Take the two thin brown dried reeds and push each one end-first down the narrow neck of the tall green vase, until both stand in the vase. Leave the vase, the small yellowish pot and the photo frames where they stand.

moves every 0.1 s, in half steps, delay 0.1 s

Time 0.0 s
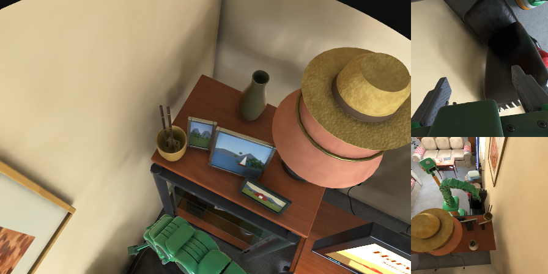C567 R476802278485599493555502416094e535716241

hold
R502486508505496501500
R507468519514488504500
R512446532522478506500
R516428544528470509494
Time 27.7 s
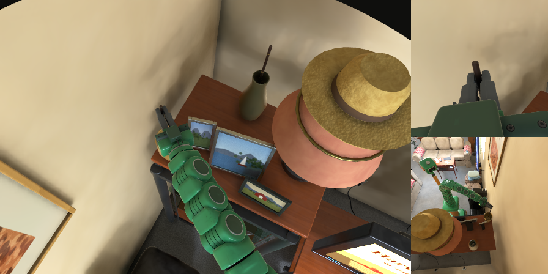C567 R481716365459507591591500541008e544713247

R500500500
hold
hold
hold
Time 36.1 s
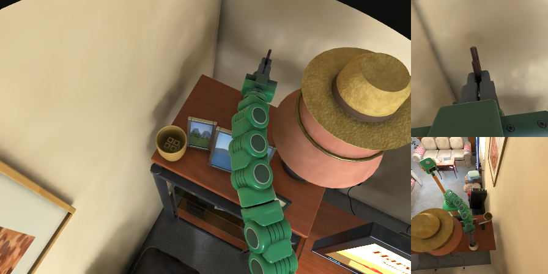C567 R562716410529505595596500471007e554727281

hold
R498504501
hold
R498498497
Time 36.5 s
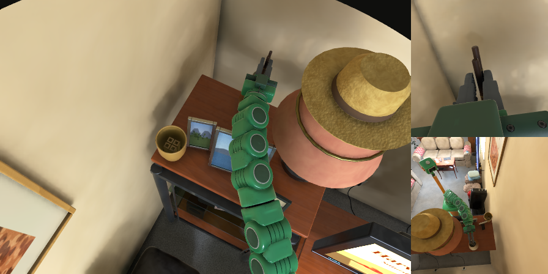C567 R562717410529505595596500471014e554727281

R495488484
R492476475
R493458476502500499500
R497446483506500499485
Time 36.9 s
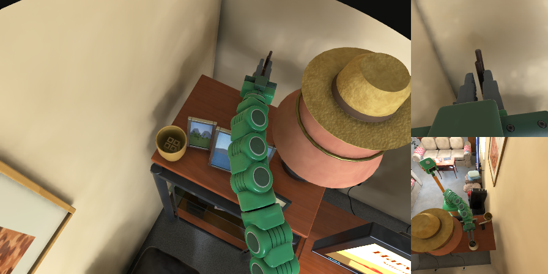C567 R560712406529504596596500471014e554724278

R498448489506500499500
R497458495505500497500
R499474498
hold
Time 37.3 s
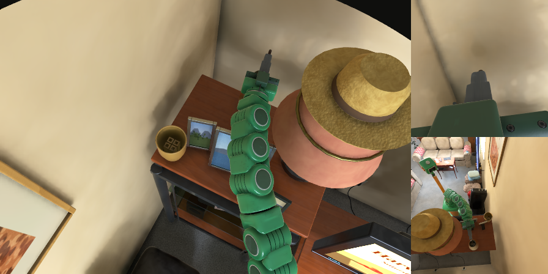C567 R560703405529501596596499471000e553722277

hold
hold
hold
hold
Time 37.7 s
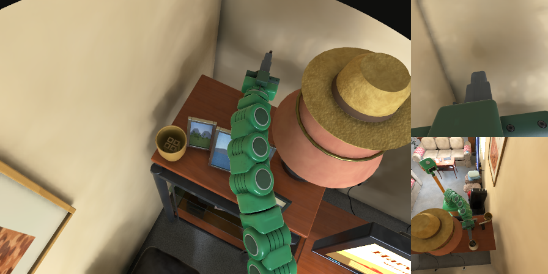C567 R560703405529500596596500471000e553722277

R505500513
R508502525
R506510522
R503512512
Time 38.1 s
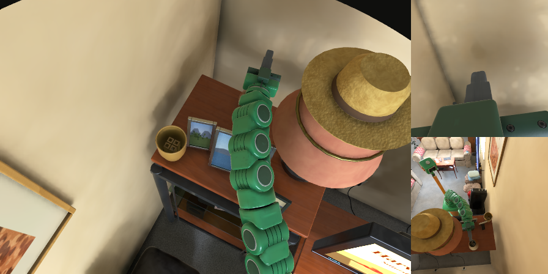C567 R561704409529501596596500471000e552725281

R504512502
R501518502
R501522502
R499526503
